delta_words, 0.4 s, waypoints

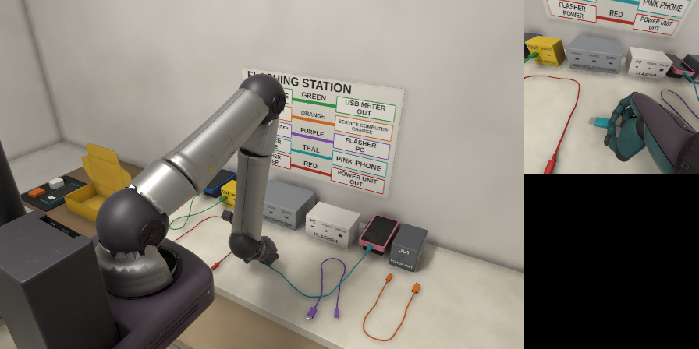R -40 766 900, -32 89 33, 75 3 66, 0, tips 18 38 106, 19 54 108, 7 45 63, -10 42 57, -22 41 52. Base. Camera 1723, -1 47 88, 100 2 0

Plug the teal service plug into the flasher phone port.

R right 71 up 10 away 9 tipaway 10 cw 25 tipleft 5t500504498i500497498m500500500r500500500l501499501 B500500500
